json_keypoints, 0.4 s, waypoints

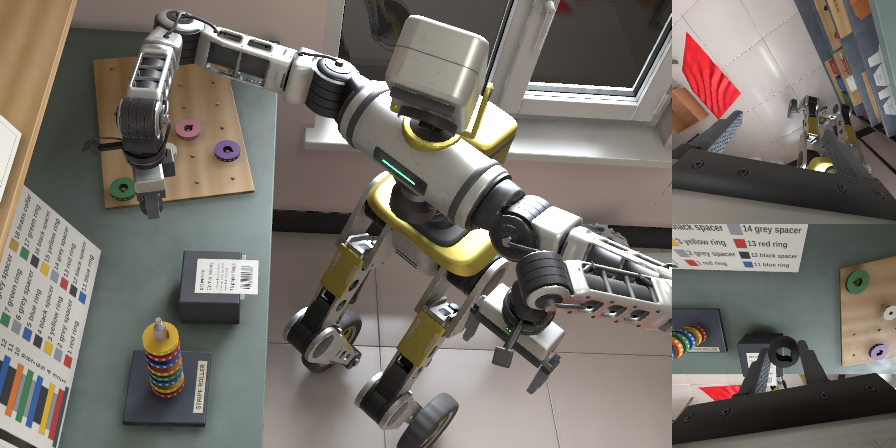R 423 -290 213, -1 -1 -100, -52 -85 1, 39. L 260 338 285, 0 0 -100, 0 -100 0, 110. Base. Camera 917 488 1323, -50 -37 -78, -69 72 9
{"right": {"points": [424.0, -288.9, 332.8, 438.4, -264.9, 212.5, 407.8, -314.8, 213.2]}, "left": {"points": [260.3, 337.9, 405.2, 260.5, 273.0, 285.2, 260.3, 403.0, 285.3]}, "base": [0.0, 0.0, 0.000]}

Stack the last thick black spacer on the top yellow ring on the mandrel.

{"right": {"points": [497.4, -183.5, 364.7, 505.7, -178.5, 244.6, 488.8, -189.2, 244.7]}, "left": {"points": [260.2, 337.9, 405.3, 260.4, 273.0, 285.3, 260.2, 403.0, 285.3]}}
